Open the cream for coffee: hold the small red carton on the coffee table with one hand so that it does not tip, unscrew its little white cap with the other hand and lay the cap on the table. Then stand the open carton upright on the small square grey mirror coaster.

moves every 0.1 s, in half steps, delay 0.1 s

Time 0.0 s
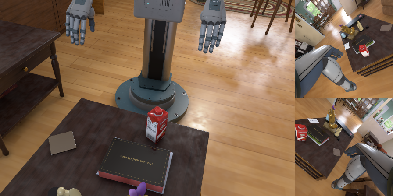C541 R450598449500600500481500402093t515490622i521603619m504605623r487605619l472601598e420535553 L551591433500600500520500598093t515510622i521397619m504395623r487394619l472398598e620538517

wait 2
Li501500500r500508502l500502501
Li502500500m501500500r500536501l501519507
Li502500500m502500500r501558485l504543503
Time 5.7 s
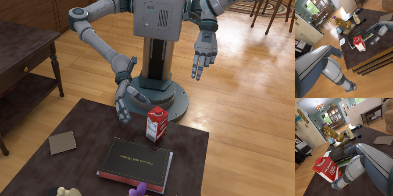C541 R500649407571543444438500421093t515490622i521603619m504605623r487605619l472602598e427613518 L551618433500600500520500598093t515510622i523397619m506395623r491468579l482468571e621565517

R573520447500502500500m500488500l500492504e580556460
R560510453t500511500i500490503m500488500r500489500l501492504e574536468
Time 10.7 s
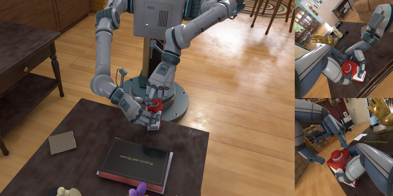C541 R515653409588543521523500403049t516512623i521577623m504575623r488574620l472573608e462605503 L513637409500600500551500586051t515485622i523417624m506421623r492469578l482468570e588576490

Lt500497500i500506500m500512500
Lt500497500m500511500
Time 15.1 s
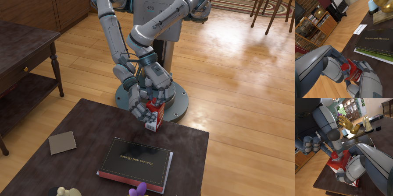C541 R515652409582542462458500409049t514513622i521577623m504576624r488576620l472574608e460579509 L514638409500600500428500569018t515471621i524439622m506437623r492471564l483469557e551575493

R507500502500538500500e593474510 L497502500500472500500t503480492i498509497m500514494
R507500502500538500500e576486509 L499502501500474500500t503481493i499508498
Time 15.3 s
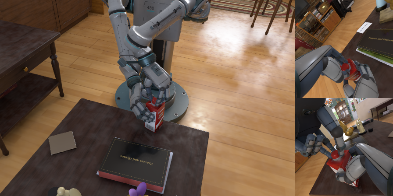C541 R514653409576543451446500416049t514513622i521577623m504576624r488576620l472574608e470575510 L514638408500600500421500561019t515471621i524439623m506437623r492471564l483469557e548578493

R508500503500538500500t502519496e566492510 L499502501500474500500i499507498
R508500503500532500500e548498508 L499502501500476500500t502480493i499508498
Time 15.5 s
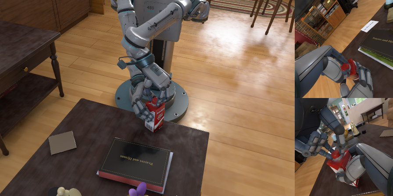C541 R514653408568543440434500425049t514513622i521577623m504576624r488576620l472574608e478573511 L514638408500600500415500553019t516471621i524439622m506437623r492471564l483469557e545582493

R507500502501524499500e531502504 L497502500501480501500
R507500502501516499500 L496502501
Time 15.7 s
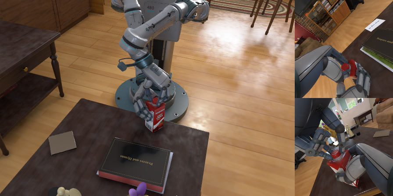C541 R514653408560543433426500433049t515513622i521577623m504576624r488576620l472574608e483573512 L514638408500600500411501545019t516471621i524439623m506437623r492471564l483469557e541586492

hold
hold
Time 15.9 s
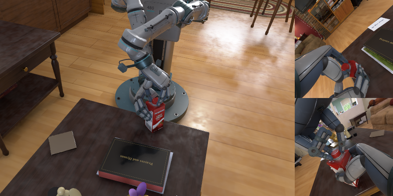C541 R514653408556543429421500438049t515513622i521578623m504576624r488576620l472574608e485573512 L514638408500600500409500541019t516471621i524438623m506436623r492471564l483469557e539590492

hold
Lt501488497i499505499m499509497
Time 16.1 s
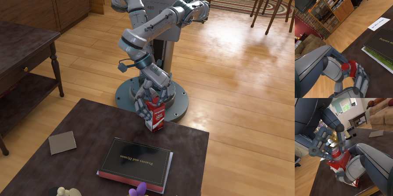C541 R514653409556543429421500439049t515513622i521578623m504576624r488576620l472574608e486573513 L514638408500600500409500541019t516471621i524438623m506436623r492471564l483469557e539590492

L497500500t500498500i500501500m500502500r500500499
Lt500502500i500498500m500498500r500500499l499500500
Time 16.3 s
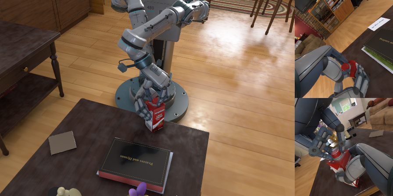C541 R514653409556543429421500439049t515513622i521578623m504576624r488576620l472574608e486573513 L514638408500600500409500541019t516471621i524438623m506436623r492471564l483469557e539590492

R506502500500498500500m500484495e492502497 L499502501500502500500t500504500i500497500m501497500r499500500l499500500
R504500499500490500500e465504491 L500502500500514500500t500508499i500491500m500492499r500500502l500500502
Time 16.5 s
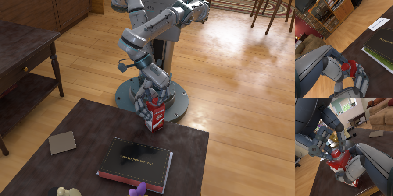C541 R514653408556543429421500439049t515513622i521578623m504576624r488576620l472574608e486573513 L514638408500600500409500540022t515472622i524436623m506434624r493471564l483469557e539591492

R501500499500480500500e438506489 L499502499500530500500t500510500i500486500m500487499r500499507l500500504
R499500499500470500500 L497500500500544500500i499488499m500488498r500499505l500500509
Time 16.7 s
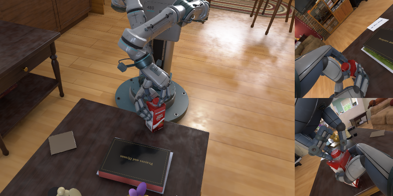C541 R514653408558543431423500436049t516513623i521577623m504576624r488575620l472574608e482573512 L514638408500600500410500544029t515475622i525433623m507431624r492471565l482469557e541587492

R497500497500464500500 L499498501500552500500i499494500m500495500r499498509l500499507
R497500497501464499500 L500498500500554503500i499500500m500501500r499498508l500499507
